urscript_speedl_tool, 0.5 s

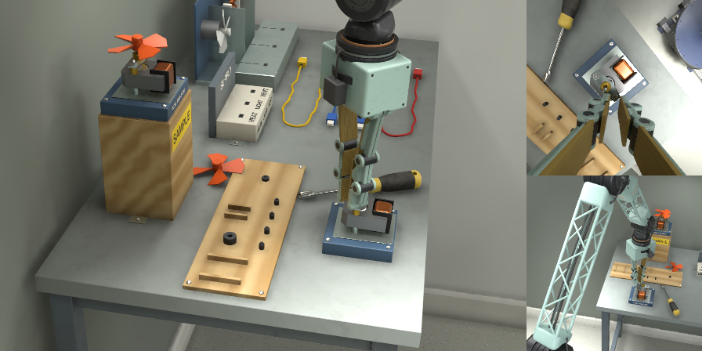R 160 731 1163, 0 100 0, 50 0 -87, 16. Camera 841, 1 52 85, 100 -2 0

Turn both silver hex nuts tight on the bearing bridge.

speedl(in_tool([0.010, -0.008, -0.050, 0.01, 0.01, -1.02]), a=5)
rq_move(232)
